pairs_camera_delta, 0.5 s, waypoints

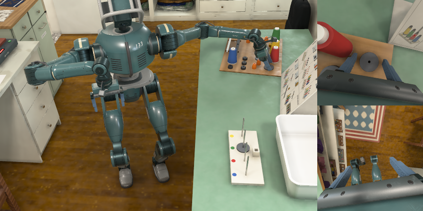R -218 2 1539, 7 77 63, -97 20 -14, 110. L 646 -237 2020, 54 73 42, -28 62 -73, 74. Base. Camera 1168, -7 -77 -63

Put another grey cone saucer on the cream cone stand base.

R: position x=+0 y=+0 z=+0 | L: position x=+0 y=+7 z=+6 rotation rx=+0.2 ry=+0.1 rz=-0.1 grip=+1 | base forward=+0 left=+0 turn_left=+0.0
